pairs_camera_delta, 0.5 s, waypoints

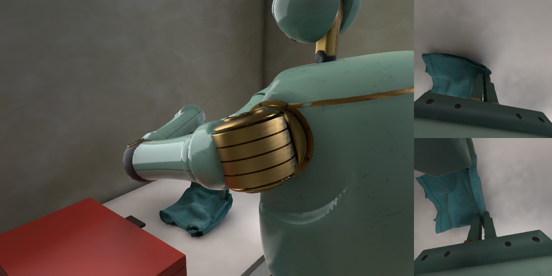R 49 160 966, -10 87 48, 67 -30 68, 7. L -35 139 1037, 8 92 37, 67 -33 67, 4. Base. Camera 1312, -3 -95 -32

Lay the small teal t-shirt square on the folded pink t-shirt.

R: position x=+12 y=-120 z=-23 rotation rx=+22.5 ry=+5.9 rz=-19.7 grip=+1 | L: position x=+11 y=-119 z=-23 rotation rx=+24.8 ry=+6.4 rz=-21.8 grip=-4 | base forward=+0 left=+0 turn_left=+0.0
